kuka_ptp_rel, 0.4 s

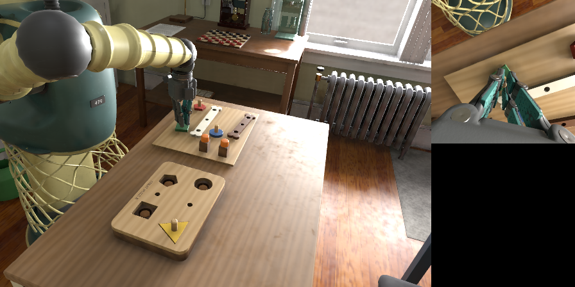R joints 116 14 78 124 108 72 -51, 459 138 49, 1 0 -100, 42 91 0, 8. Torso joints 423. Camera 1048 -631 597, -42 72 -55, 84 54 6

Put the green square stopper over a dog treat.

PTP_REL {A1 2.45, A2 5.28, A3 1.66, A4 0.35, A5 3.61, A6 2.90, A7 -2.87}
GRIP(0.0)
